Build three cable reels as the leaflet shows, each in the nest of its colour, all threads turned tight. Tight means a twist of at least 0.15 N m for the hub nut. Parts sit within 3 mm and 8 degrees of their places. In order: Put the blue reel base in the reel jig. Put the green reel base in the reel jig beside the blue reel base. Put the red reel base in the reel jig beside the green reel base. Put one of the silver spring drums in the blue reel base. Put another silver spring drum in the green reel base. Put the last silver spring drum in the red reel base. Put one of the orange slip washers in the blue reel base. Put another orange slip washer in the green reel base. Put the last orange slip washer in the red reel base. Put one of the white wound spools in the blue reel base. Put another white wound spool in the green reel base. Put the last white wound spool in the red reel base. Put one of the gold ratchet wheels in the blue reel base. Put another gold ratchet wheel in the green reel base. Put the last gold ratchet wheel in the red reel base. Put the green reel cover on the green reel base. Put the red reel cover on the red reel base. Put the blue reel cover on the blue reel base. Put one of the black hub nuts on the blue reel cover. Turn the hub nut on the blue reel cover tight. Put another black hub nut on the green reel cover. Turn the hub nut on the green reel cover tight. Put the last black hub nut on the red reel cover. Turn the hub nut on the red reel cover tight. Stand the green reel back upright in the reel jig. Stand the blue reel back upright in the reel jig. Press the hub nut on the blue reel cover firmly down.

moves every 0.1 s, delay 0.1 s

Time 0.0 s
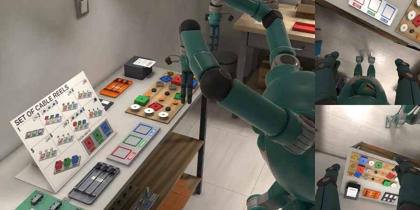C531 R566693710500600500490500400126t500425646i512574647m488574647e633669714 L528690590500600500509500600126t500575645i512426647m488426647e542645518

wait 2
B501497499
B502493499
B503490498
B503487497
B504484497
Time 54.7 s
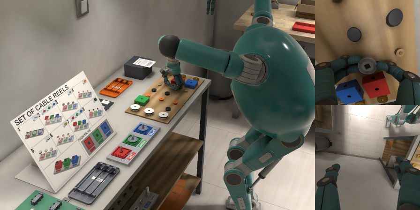C531 R578693829500600500475500403126t500425646i512574647m488574647e645669822 L519758715500600500435500576031t500525629i512479630m488476630e514671646

L492477481t500496499i500503499
L485478466
L481485456t500495499i500503499m500505499
L480493451i500503499e504495453
L479499450m500506498e506498452
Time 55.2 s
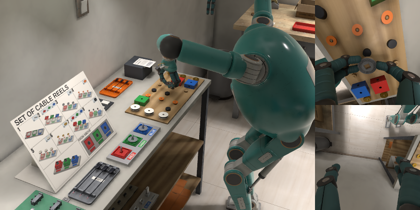C531 R578693829500600500475500403126t500425646i512574647m488574647e645669822 L511749694500600501435499576030t500525629i512480630m488476631e515666626

L479500450t500495498i500504499e509499454
L478500449499500500500
L478500449
L479500449t500494498m500506498
L479500450
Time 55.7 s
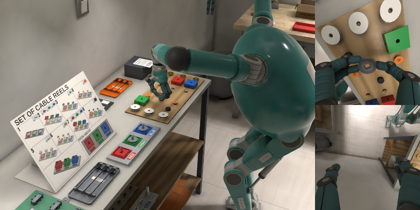C531 R578693829499600500475500403126t500425646i512574647m488574647e645669822 L501749669500600500435500576029t500525629i512480630m488476631e521667601

L478500450
L478500450e519502469
L479500449m500507498e520501471
L479500450t500494497
L479500450
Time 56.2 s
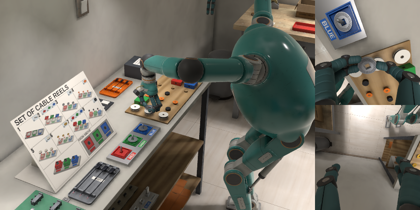C531 R578693829499600500475500403126t500425646i512574647m488574647e645669822 L489749641500600501435499576029t500525630i512480630m488477631e532669584

L479500449m500507497
L478500449
L478500450
L479500450
L479500450e506501494
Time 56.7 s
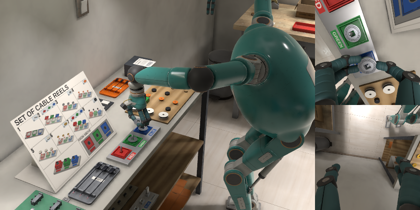C531 R578693829499600500475500403126t500425646i512574647m488574647e645669822 L478749614500600501435500576029t500524629i512480630m488477631e539673575

L479500450e503501497
L478500451e500503499
L480501453e497505501
L482502457499501500500e495505503
L487503468
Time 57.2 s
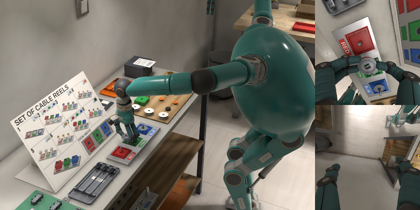C531 R578693829499600500475500403126t500425646i512574647m488574647e645669822 L467749588500600501436500577029t500524629i512480630m488477631e539674575

L492504480
L496503491
hold
hold
hold
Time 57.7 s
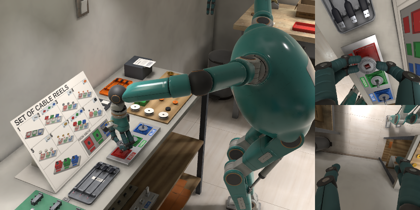C531 R578693829500600500475500403126t500425646i512574647m488574647e645669822 L465750582500600500436500577029t500524629i512480630m488477631e537676576

L499501500500503500500
L498503499501506500500
L498503500501508500500
L499503500501508500500
L499505500501505500500
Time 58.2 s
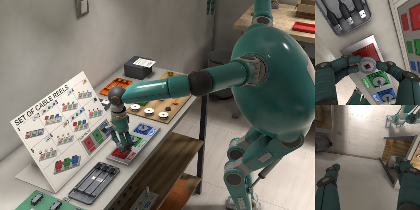C531 R578693829500600500475500403126t500425646i512574647m488574647e645669822 L464752582500600501445499584029t500524629i512480630m488477631e537676576

L500508500
L500511500
L500512500
L500510500
L500507500t500495498i500503499m500506497
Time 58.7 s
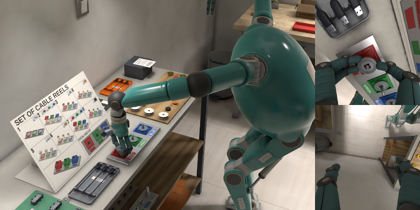C531 R578693829500600500475500403126t500425646i512574647m488574647e645669822 L464757582500600502446499584029t500524629i512480630m488477631e536678577

L500504500t500498500i500501500m500502500
Lt500501500i500499500m500499500
Lt500502500i500498500m500498501
Lt500503499i500496500m500496500
Lt500504500i500495500m500495500
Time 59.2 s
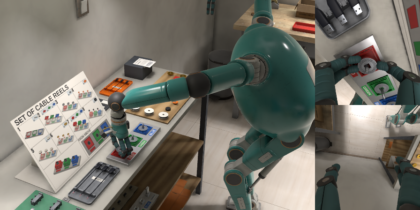C531 R578693829499600500475500403126t500425646i512574647m488574647e645669822 L464757582500600502446499584034t500528629i512478630m488475630e535678577

Lt500505501i500491501m500494501
Lt500502500i500491501m500494501
Lt500501500i500492501m500495501
Li500494501m500495501
hold
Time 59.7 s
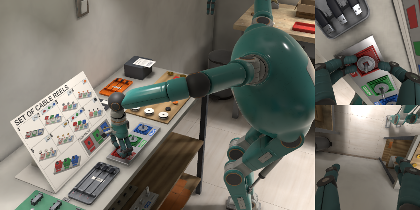C531 R578693829499600500475500403126t500425646i512574647m488574647e645669822 L464757582500600502446499584044t500530629i512469630m488469630e535678577

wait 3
Li500499502m500499502
L501496499
L501487499i500500502m500500502
L503479506t500494500i500508500m500508500
L507476517t500495500i500511499m500511499
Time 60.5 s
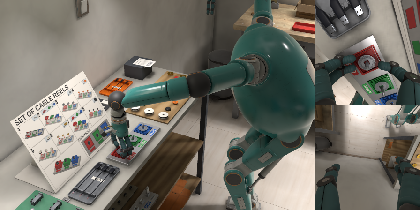C531 R578693829500600500475500403126t500425646i512574647m488574647e645669822 L464754582500600502446499584045t500530629i512468632m488468632e537677576

L512481531
L517491543t500497500
L520499549e503492500
L521501551500499500500t500498500e499493503
L521500552t500498500e497494505
